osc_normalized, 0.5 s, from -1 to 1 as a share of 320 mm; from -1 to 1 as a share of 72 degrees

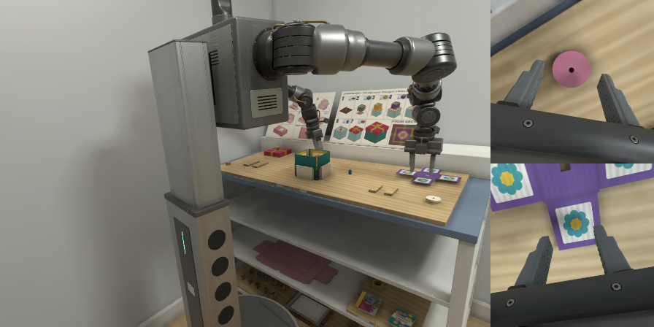R 640 -367 70, 12 1 -99, 15 -99 0, 50. L 700 140 71, 20 -14 -97, -57 -82 0, 64. Base. Camera -465 -725 416, 59 76 -27, 78 -62 -8

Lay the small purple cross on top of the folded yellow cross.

[0.006, -0.015, -0.004, 0.008, 0.002, -0.016, 0.09, 0.000, 0.000, 0.000, 0.000, 0.000, 0.000, -0.17, 0.000, 0.000, 0.000]
